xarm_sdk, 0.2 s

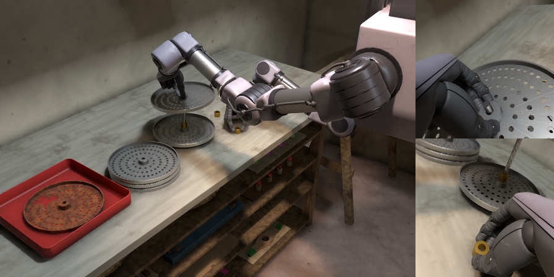R 538 -119 18, -17 27 -95, 81 59 2, 16, tips 15 31 125, 22 62 126, 5 61 126, -11 40 66, -27 38 59. L 689 3 163, -15 -25 -96, -81 58 -2, 22, tips 15 -25 124, 22 -63 126, 5 -60 124, -12 -43 56, -28 -40 51. Base. Camera -219 1122 866, 50 -69 -52, -82 -58 -1
right.set_servo_cartesian([538.0, -119.2, 18.3, 178.9, -18.6, 126.4])
right.set_gripper_position(141)
right.move_thumb(14.6, 30.6, 124.8)
right.move_index(21.8, 62.3, 126.1)
right.move_middle(5.0, 60.8, 125.7)
right.move_ring(-11.3, 40.2, 65.9)
right.move_little(-27.0, 37.6, 59.4)
left.set_servo_cartesian([689.0, 3.1, 162.8, -178.6, -17.1, -126.2])
left.set_gripper_position(193)
left.move_thumb(15.1, -24.7, 124.2)
left.move_index(21.8, -62.7, 125.6)
left.move_middle(5.0, -60.4, 124.4)
left.move_ring(-11.8, -42.7, 55.8)
left.move_little(-27.8, -40.4, 50.6)
base.move(0.0, 0.0, 0.0)

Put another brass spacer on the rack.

right.set_servo_cartesian([537.1, -119.2, 17.0, 179.1, -18.7, 126.4])
right.set_gripper_position(9)
right.move_thumb(15.6, 38.6, 121.8)
right.move_index(20.8, 55.3, 124.0)
right.move_middle(5.0, 57.8, 123.7)
right.move_ring(-11.3, 40.2, 64.9)
right.move_little(-27.0, 37.6, 58.4)
left.set_servo_cartesian([689.1, 4.1, 122.8, -178.6, -17.1, -126.2])
left.set_gripper_position(63)
left.move_thumb(20.0, -52.7, 115.2)
left.move_index(19.9, -44.0, 118.0)
left.move_middle(5.0, -52.5, 121.5)
left.move_ring(-11.6, -42.4, 55.7)
left.move_little(-27.4, -39.7, 51.2)
base.move(0.0, 0.1, 0.0)
